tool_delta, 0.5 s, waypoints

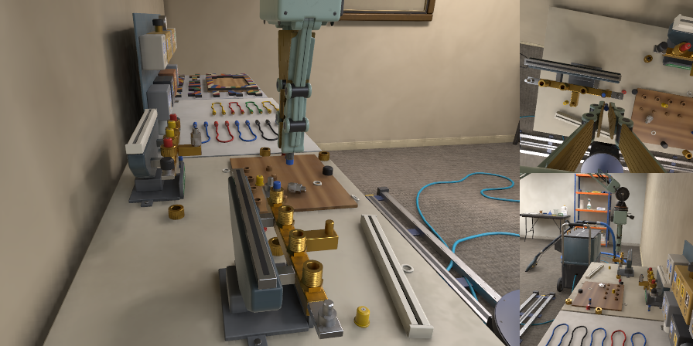R 49 168 543, 0 100 0, -20 0 98, 11. Base. Camera 379, 0 39 92, 100 -1 0

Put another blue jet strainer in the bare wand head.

R524425519501499504499 B500500500
